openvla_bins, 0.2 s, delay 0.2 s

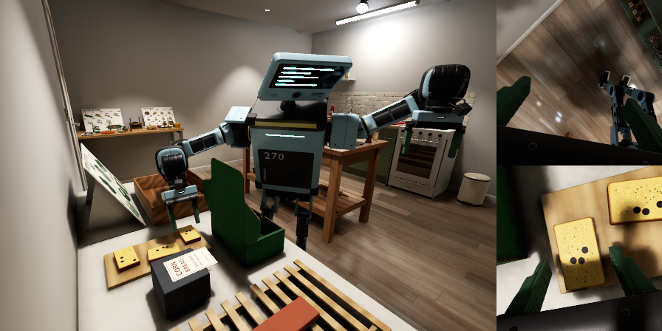R -212 197 797, 23 97 -6, -83 16 -54, 69. L 546 -41 708, -1 95 30, -96 -9 27, 110. Base. Camera 488, 1 -95 -30

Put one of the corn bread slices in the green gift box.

129 133 127 128 128 130 147 128 128 128 128 128 128 255 128 128 128
